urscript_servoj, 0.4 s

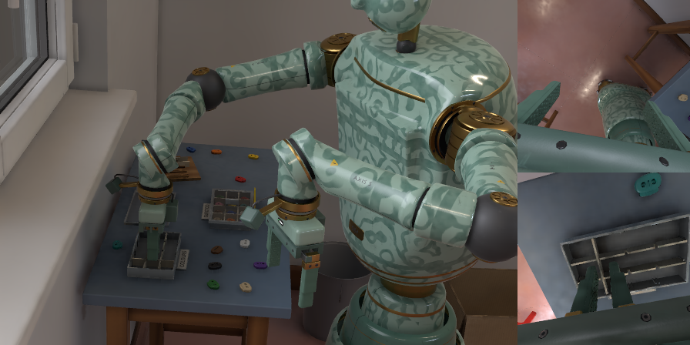R joints 87 21 -90 78 108 -99 111, 563 -101 37, 0 0 -100, -40 -92 0, 16. L joints 104 61 -86 116 132 -116 94, 455 280 190, -1 0 -100, 0 -100 0, 110. Torso joints 248. Base. Camera 963 1216 868, -39 -82 -42, -92 39 7
servoj([1.5190, 0.3669, -1.5637, 1.3576, 1.8784, -1.7271, 1.9409]) # right
rq_move(217) # right
servoj([1.8114, 1.0647, -1.5072, 2.0303, 2.3106, -2.0234, 1.6417]) # left
rq_move(0) # left
set_torso([0.248])
set_base([0.000, 0.000, 0.0000])

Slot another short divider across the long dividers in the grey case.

servoj([1.5366, 0.6757, -1.5517, 1.6674, 1.9064, -1.7528, 1.8853]) # right
set_base([0.000, 0.000, -0.0002])
